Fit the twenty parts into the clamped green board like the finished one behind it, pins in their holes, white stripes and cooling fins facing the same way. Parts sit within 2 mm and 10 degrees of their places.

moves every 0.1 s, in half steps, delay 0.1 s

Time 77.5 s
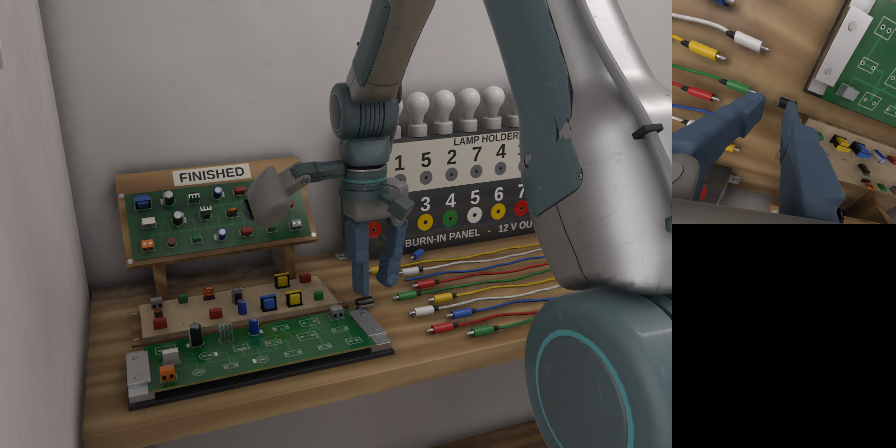C519 R506596452498600498410498456020e528472382

R507496492486406515500
R507496492483398513500
R507498492480392511500
R510496492477394507500
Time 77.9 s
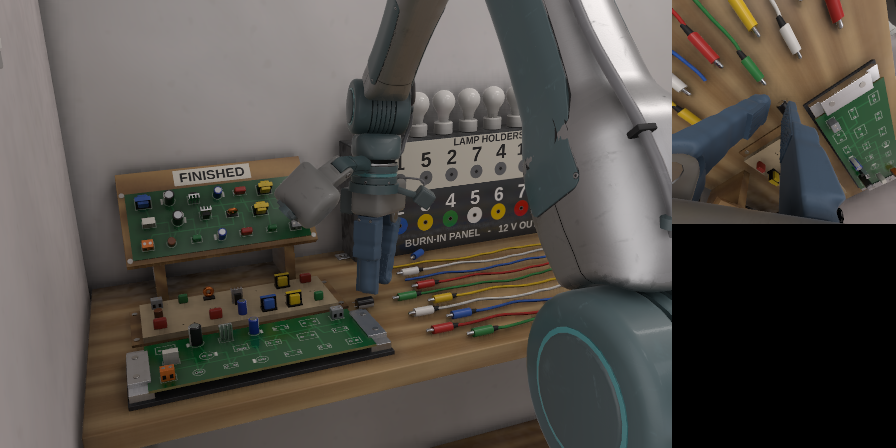C519 R507596451494599485455484412019e530474386

R511498493477400503500
R511496493482410499500
R509496493488432497500
R506496494492456498500
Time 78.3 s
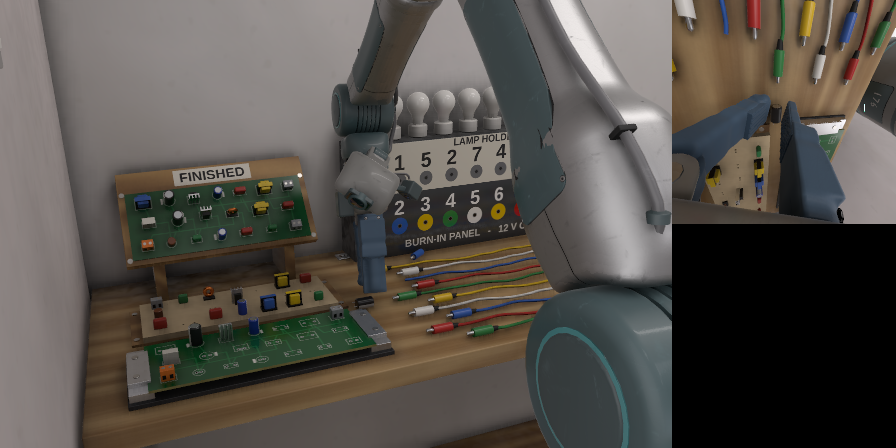C519 R509596449508595470523469408019e527480393

R505498496495480497500
hold
hold
hold
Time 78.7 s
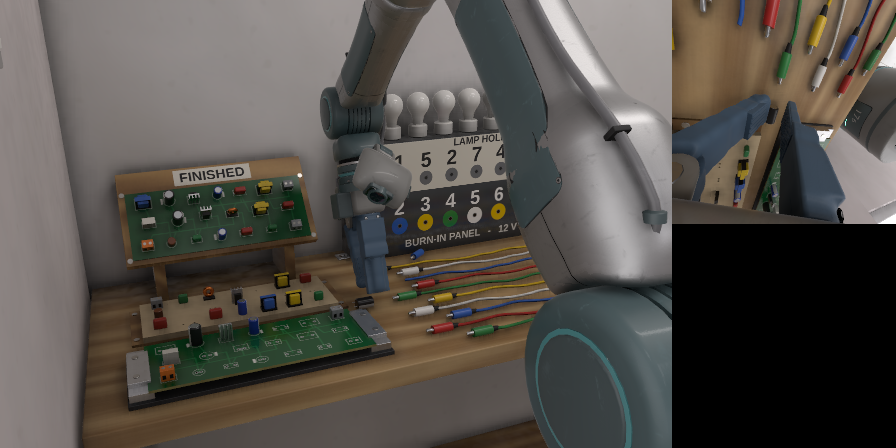C519 R510596449511594469531467411019e526481394

R498498499502500501500
hold
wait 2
R500502504
R497506510
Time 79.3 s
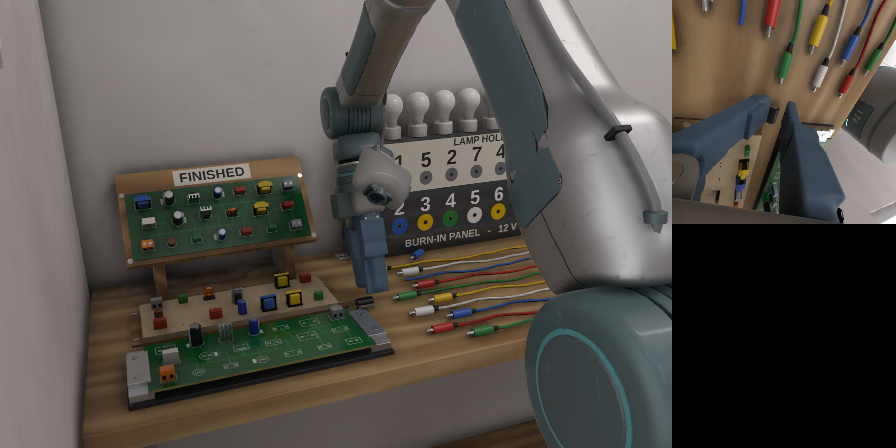C519 R510596449511595469531467411019e526481394

R497508510
R498508503500498500500
hold
R499504497
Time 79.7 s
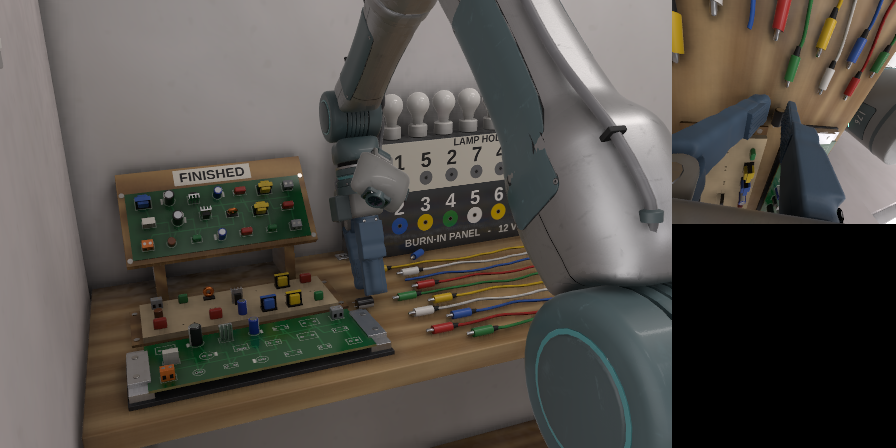C519 R509598451511594469532467411019e525483396

R498500499
R498500503
R496498507
R496498507
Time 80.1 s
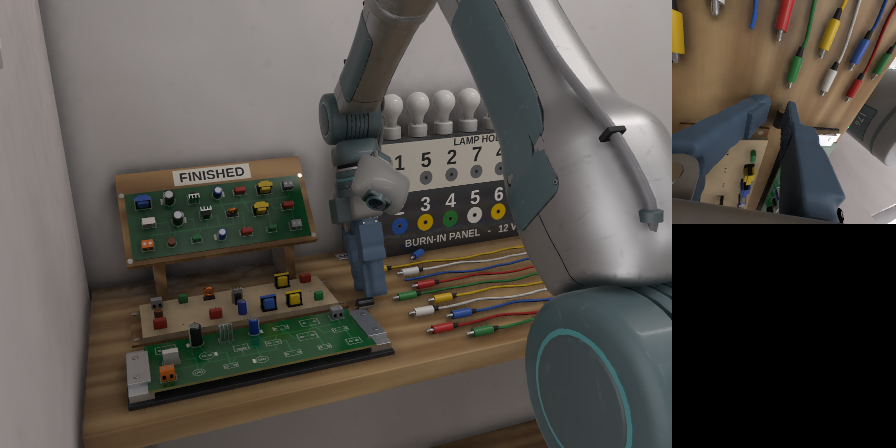C519 R509598452511595469532467411019e525484396

hold
hold
R499494497
R499492497
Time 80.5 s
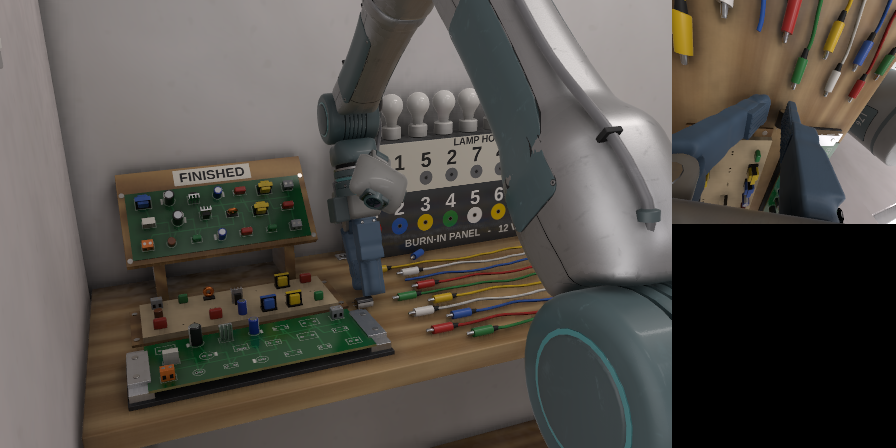C519 R509598453511594469532467411019e525485397

R501490494
R503492490
R506494482500502500500
R506496478
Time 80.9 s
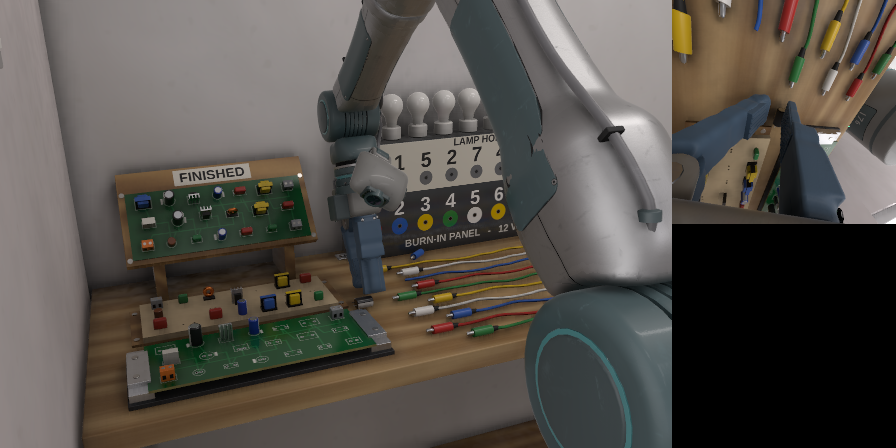C519 R509597452511595469532467411019e525484396

R506498482
hold
hold
hold
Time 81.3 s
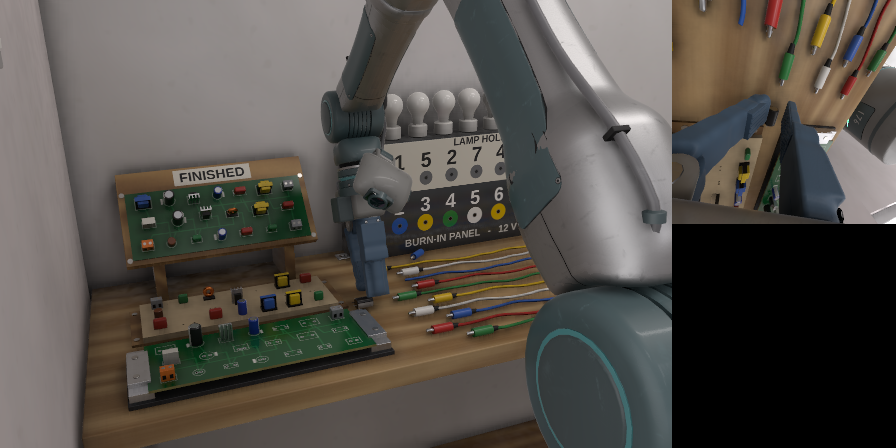C519 R510597450511594469531467411019e526482395

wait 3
R500498496
R500502496501498498500
R500508496
R500512496500498500500
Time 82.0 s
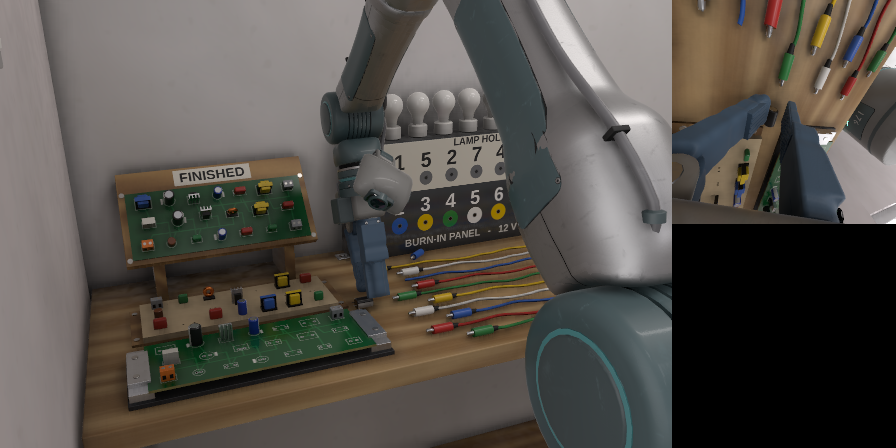C519 R510598449512594469532467411019e525482395

R501514498
R501514498
R499512497
R499506497
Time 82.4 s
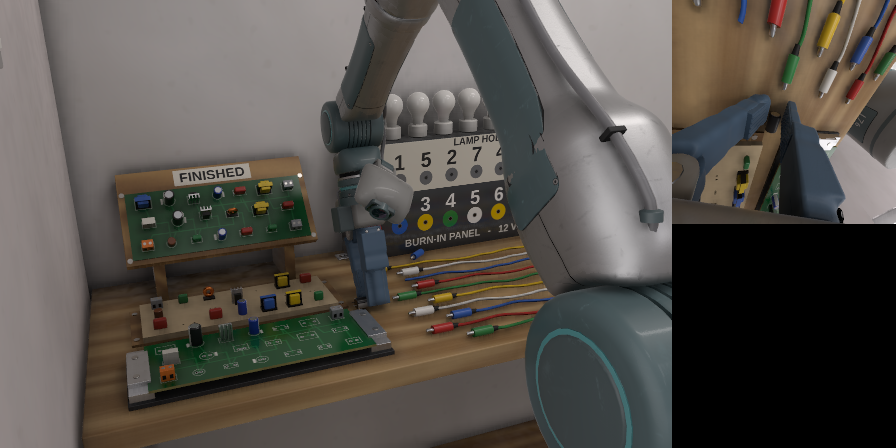C519 R510601449512594469532467411019e525483396

hold
R499502497500500500494
R499502497
hold
R499502497
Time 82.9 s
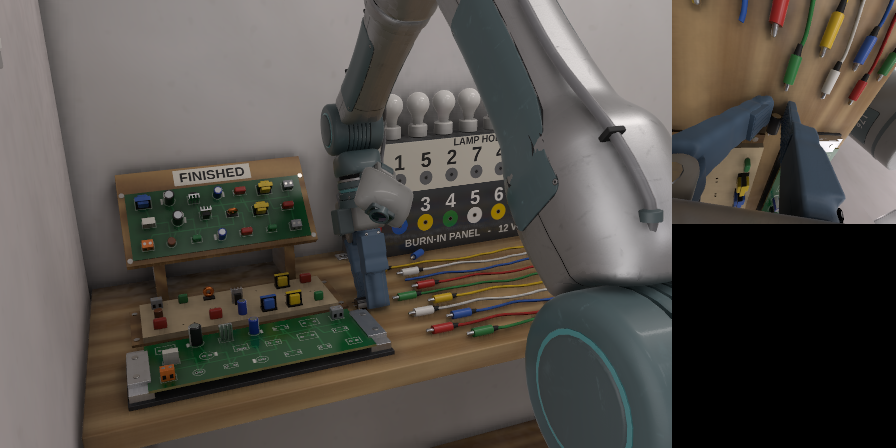C519 R510602449511595469532467411014e525484396

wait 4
R499498497
R499492497
R499486497
R500480496
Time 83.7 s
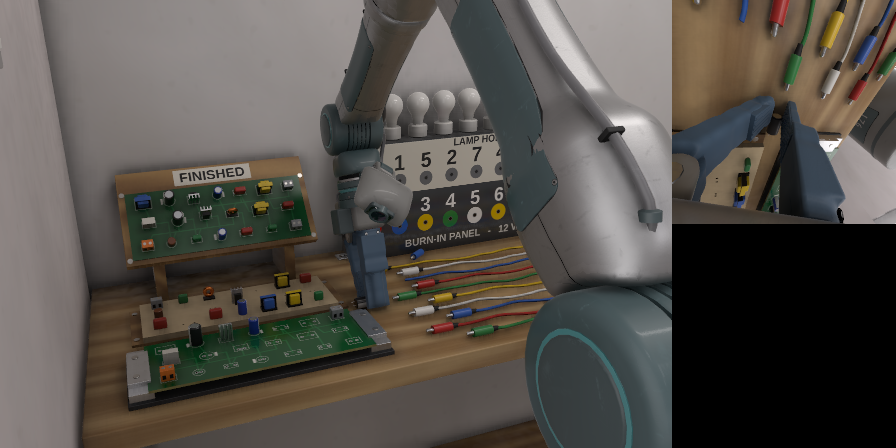C519 R510601449512594469532467411014e525484396

R502478497
R501478498
hold
hold
